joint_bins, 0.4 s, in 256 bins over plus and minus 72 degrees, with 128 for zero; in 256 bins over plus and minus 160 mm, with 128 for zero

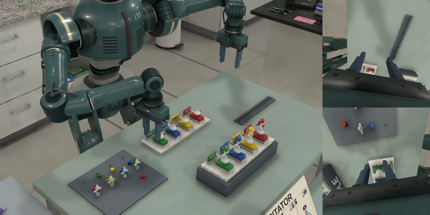R joints 71 29 -72 104 -104 102 146, 435 -89 81, 0 0 -100, -97 -25 -1, 38. L joints 125 81 -111 124 -78 98 -36, 340 344 187, 1 -1 -100, 98 19 0, 60. Torso joints 421. Base. Camera 1382 -754 946, -67 50 -55, 59 81 1

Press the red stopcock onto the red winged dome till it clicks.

130 153 128 122 133 122 36 87 128 128 128 128 128 128 128 140 128 128 128 128
